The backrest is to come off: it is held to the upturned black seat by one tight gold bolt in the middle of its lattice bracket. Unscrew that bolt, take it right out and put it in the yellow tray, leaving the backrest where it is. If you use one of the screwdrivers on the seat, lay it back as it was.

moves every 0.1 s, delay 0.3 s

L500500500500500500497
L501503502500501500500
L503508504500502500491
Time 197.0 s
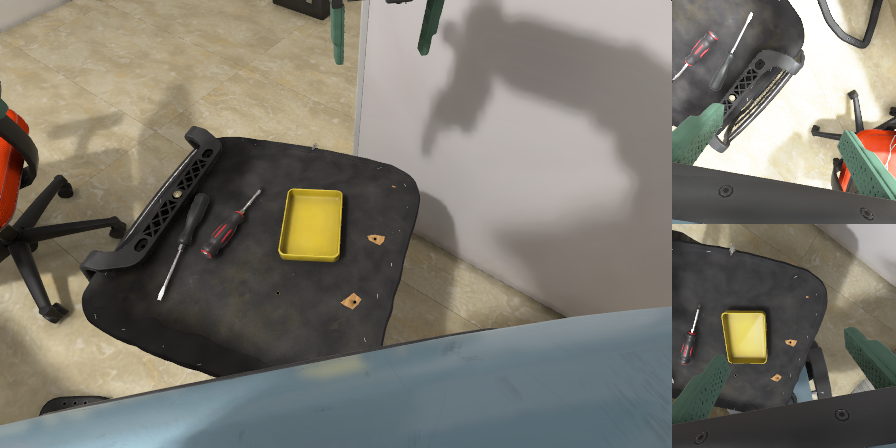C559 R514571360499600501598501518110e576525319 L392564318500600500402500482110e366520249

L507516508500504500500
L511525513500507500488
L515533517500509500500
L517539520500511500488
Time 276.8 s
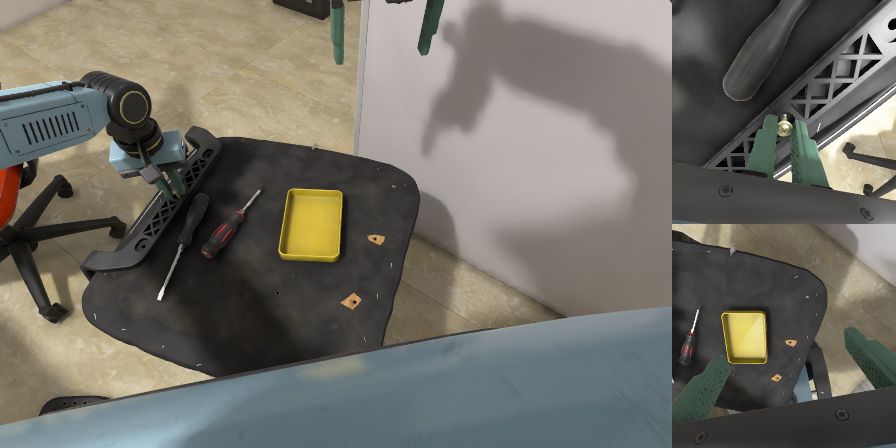C559 R514571360499600501598501518110e576525319 L418637349500600500407500464014e398553284

L500497499500446499500
L500497499500446499500e499498500
L500497500501446500500
L500497500501446500500
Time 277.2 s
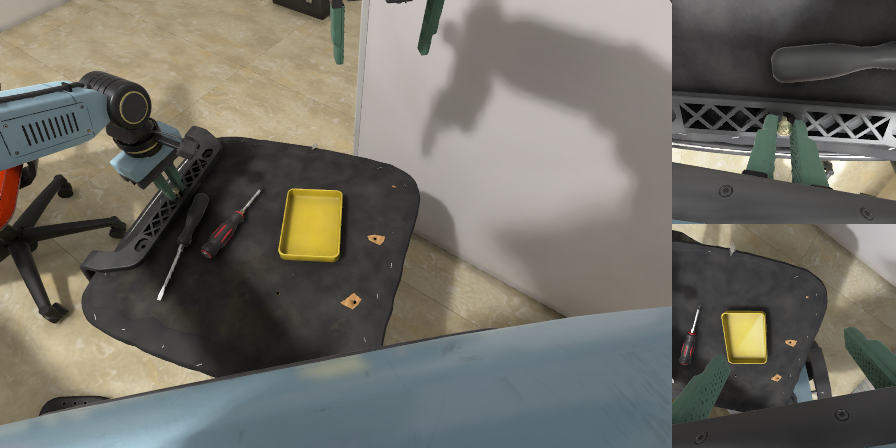C559 R514571360499600501598500518110e577525319 L418637349500600500464500407014e397553283

L500497500501445499500e498498500
L500497500500449499500
L500497500500469500500
hold
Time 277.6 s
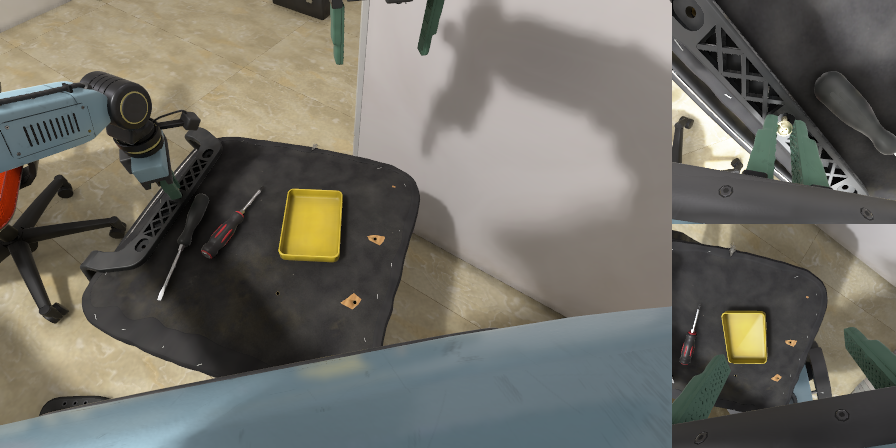C559 R514571360499600501598501518110e577525319 L418637349500600500544500410014e398554283

L500497500500498500500
hold
hold
L500497500500524501510
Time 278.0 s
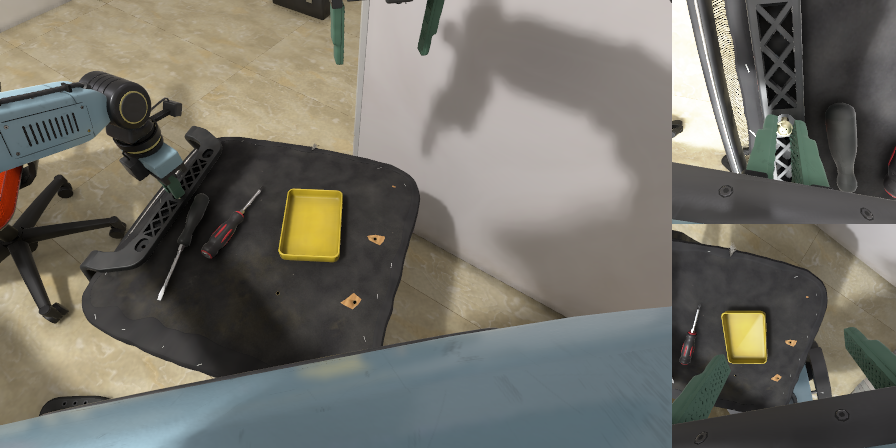C559 R514571360499600501598500518110e577525319 L418637349500600500581500442014e397553283

L500497500500547501509
L501499499500554500500e499497501
L500502499499554500500
L500501500499554501500
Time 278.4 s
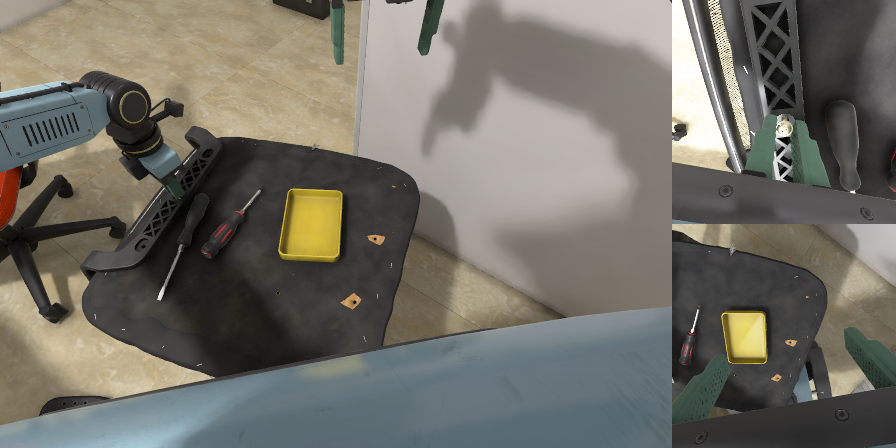C559 R514571360499600501598501518110e577525319 L418637349500600500572500431023e397553283

L500501500500554500500
L500501500500555500500e499498500
L500500499500555501500
L501500500499554501500
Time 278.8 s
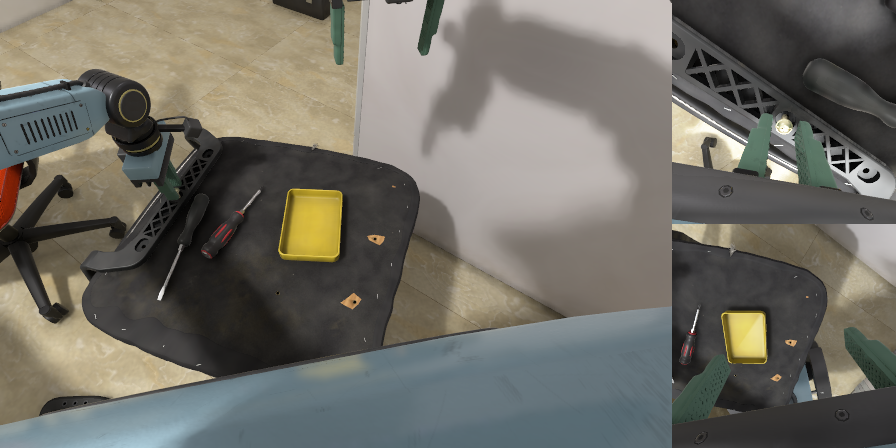C559 R514571360499600501598501518110e576525319 L418637349500600500498500400023e397553284

L500500500499554500500
L500500500500554500500e500499501
L499501500500554501500
L500500500500555501500
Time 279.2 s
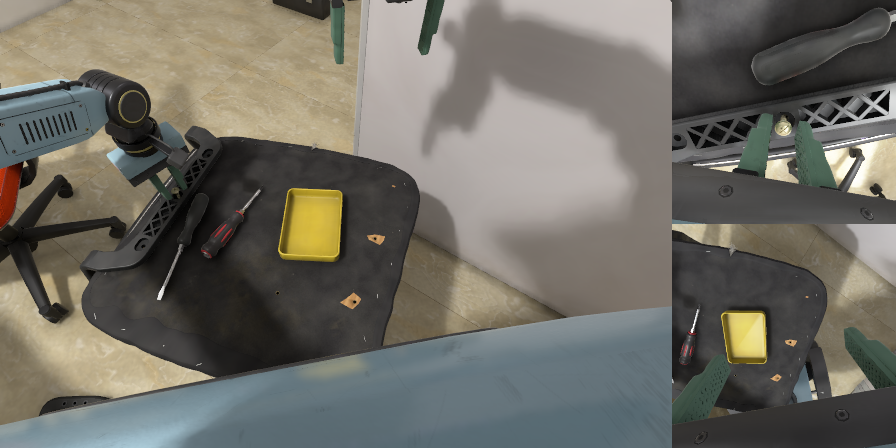C559 R514571360499600501598501518110e576525319 L418636349500600500425500434023e397552284

L501500500499555500500e501498501
L500500500499554501500
L500500501500554501500
L500501500500555500500
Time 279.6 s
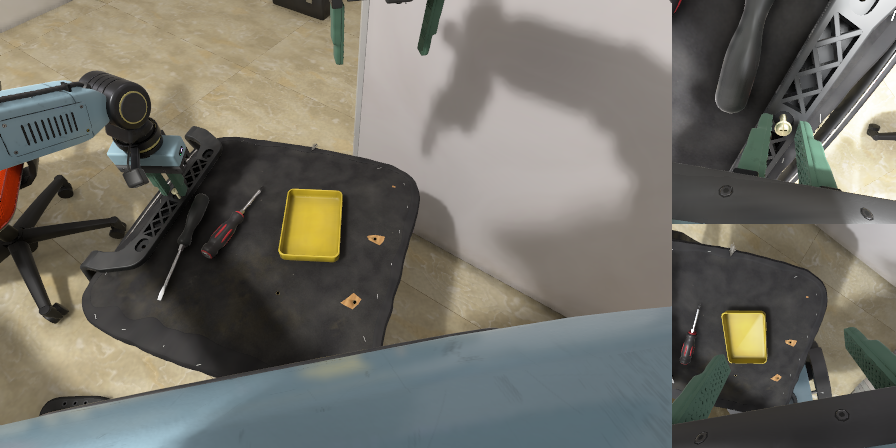C559 R514571360499600501598501518110e576525319 L418637349500600500401500512023e397553284

L499501500500555500500e500498501
L500500500500554501500
L500499500500554501500
L500500500499555501500
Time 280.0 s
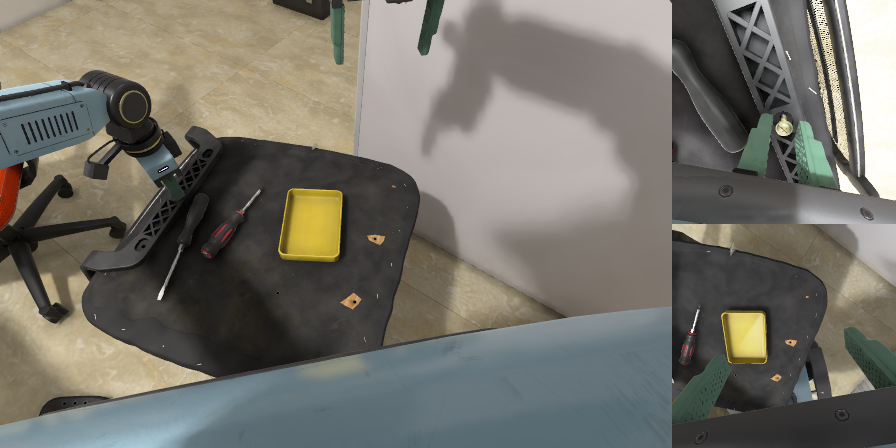C559 R514571360499600501598501518110e576525319 L418637349500600500442500582023e397553284

L500501500499555501500e501498500
L501501500500554500500
L500500500500554500500
L499500500500554501500e500499501
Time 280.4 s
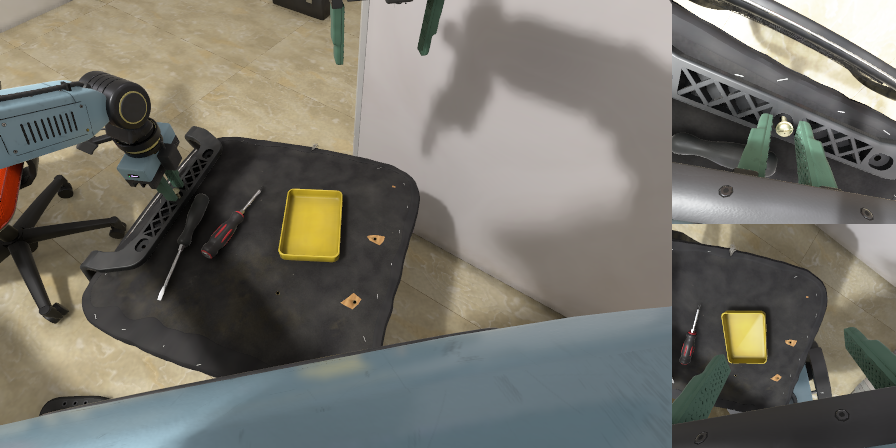C559 R514571360499600501598500518110e577525319 L418637349500600500522500598023e398552284

L500500500500554501500
L500500500499555500500
L500501499499551500500
L500500500500531500500e500497501
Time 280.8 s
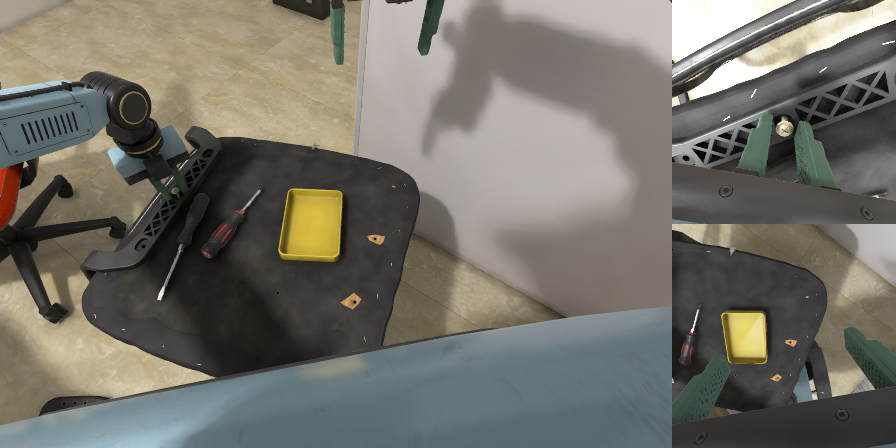C559 R514571360499600501598501518110e577525319 L418637349500600500587500550023e398552284

hold
L500500501500502500500
L500501500500500500477
hold
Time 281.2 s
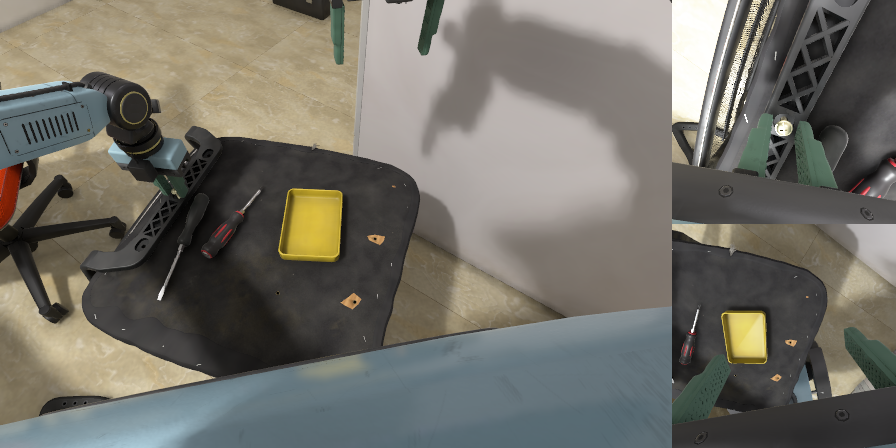C559 R514571360499600501598501518110e577525319 L418637349500600500599500483023e398552284

hold
hold
L500500500500496500500
L500500500500477500500
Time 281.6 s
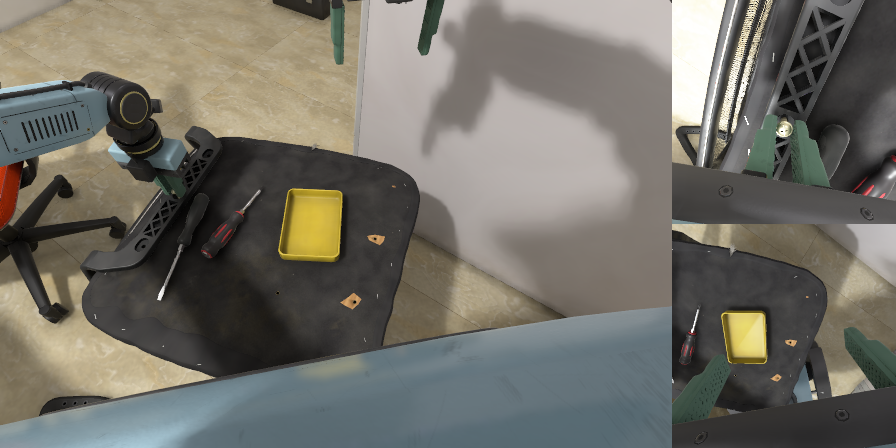C559 R514571360499600501598501518110e576525319 L418637349500600500598500482014e398551284

L500499500500456500500
L500499500500447500500
L500499500501446500500e499498500
L500499500501446500500
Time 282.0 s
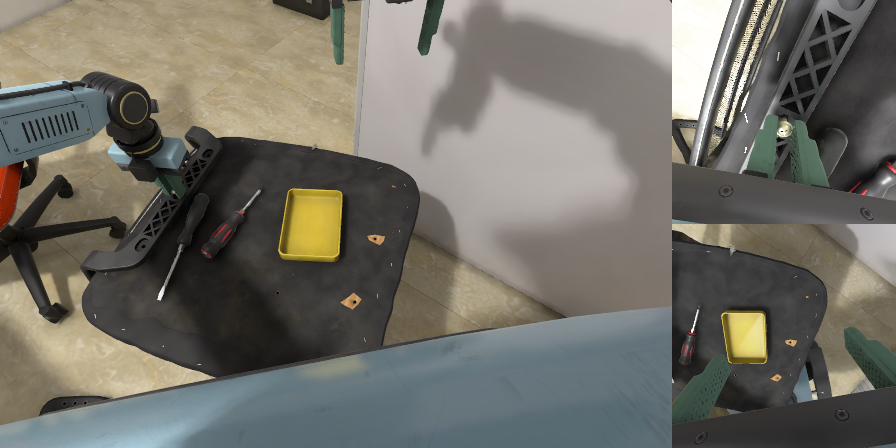C559 R514571360499600501598501518110e576525319 L418637349500600500600500497014e398552284

L499499500500446499500
L499499500500446499500e500499500
L499499500501445500500
L499498500501445500500
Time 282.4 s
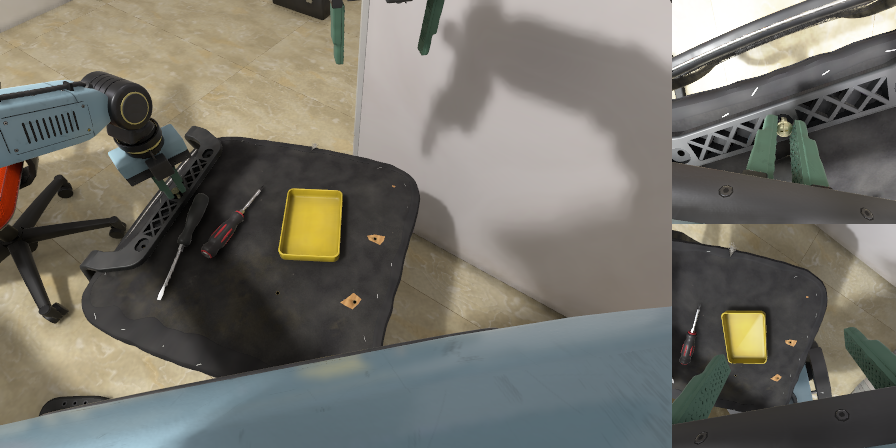C559 R514571360499600501598501518110e576525319 L418637349499600500570500571014e398552284

L499498500501446499500
L499498500500446499500e499498499
L499498499500445500500
L500498499500445500500
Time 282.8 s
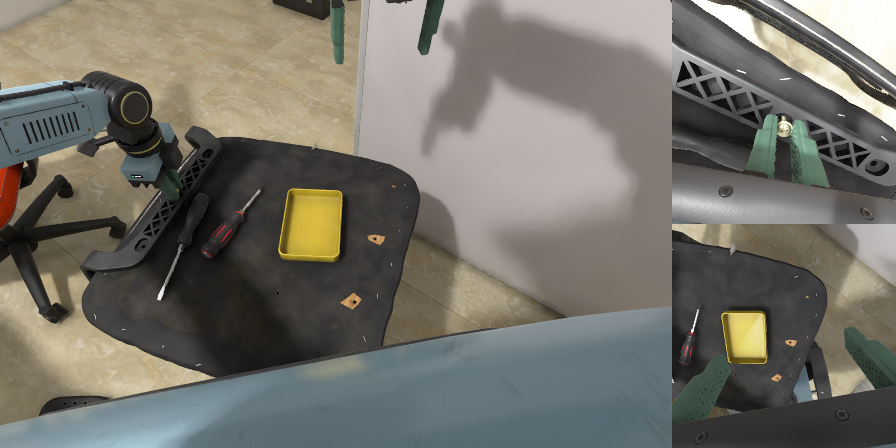C559 R514571360499600501598501518110e576525319 L418637349500600500494500600014e398552284

L500498499500446500500e499498499
L500498499500446500500
L500498499500445500500
L500497499501445499500e498498501
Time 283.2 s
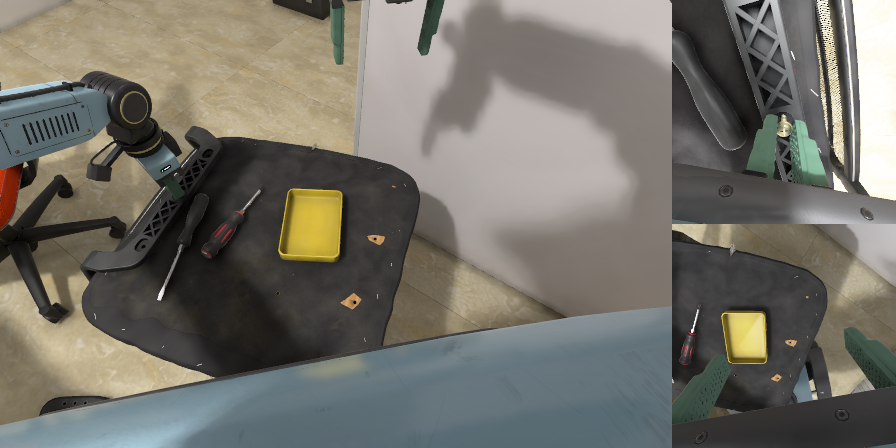C559 R514571360499600501598501518110e577525319 L418637349500600500422500563014e398553284

L500497499501446499500
L500497499500446500500
L500497499500446499500
L500497499500446499500e499498500
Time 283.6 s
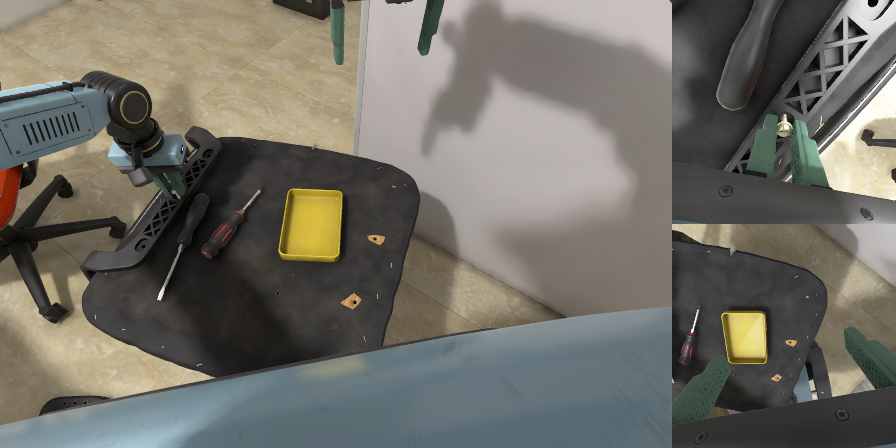C559 R514571360499600501598500518110e577525319 L418637349500600500401500484014e398552284

L500497499500445499500
L500497499500445500500
L500497499501446499500e498498501
L500496500501446499500
